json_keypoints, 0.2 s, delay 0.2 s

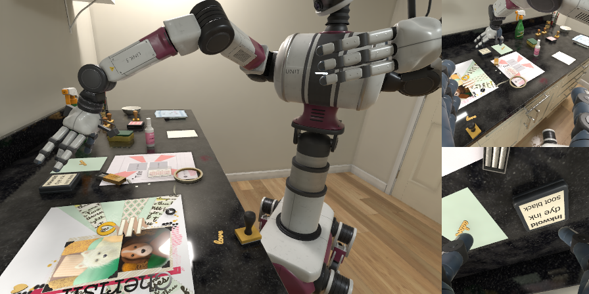R 641 -545 75, 26 -31 -91, 87 48 8, 99, tips 0 -59 145, 23 102 129, 0 58 147, -23 102 129. L 446 55 343, 7 -95 -29, -100 -7 -1, 126, tips 0 76 145, 23 -74 147, 0 -74 147, -23 -74 147. Camera 926 113 341, -80 -48 -36, -53 85 4
{"right": {"points": [609.8, -507.1, 184.5, 588.5, -573.3, 69.9, 692.6, -516.0, 79.5], "thumb": [0.0, -59.1, 144.8], "index": [23.0, 102.3, 129.3], "middle": [0.0, 57.9, 146.8], "ring": [-23.0, 102.2, 129.2]}, "left": {"points": [437.4, 169.3, 377.7, 372.9, 49.6, 342.2, 518.6, 59.9, 343.4], "thumb": [0.0, 75.8, 144.9], "index": [23.0, -74.1, 146.5], "middle": [0.0, -74.1, 146.5], "ring": [-23.0, -74.1, 146.5]}}

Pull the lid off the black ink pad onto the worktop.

{"right": {"points": [617.5, -472.0, 179.5, 613.6, -554.7, 74.1, 702.1, -474.7, 75.6], "thumb": [0.0, -59.6, 144.6], "index": [23.0, 102.1, 129.8], "middle": [0.0, 58.4, 146.9], "ring": [-23.0, 101.7, 129.6]}, "left": {"points": [437.5, 169.2, 377.6, 373.0, 49.6, 342.1, 518.7, 59.8, 343.4]}}
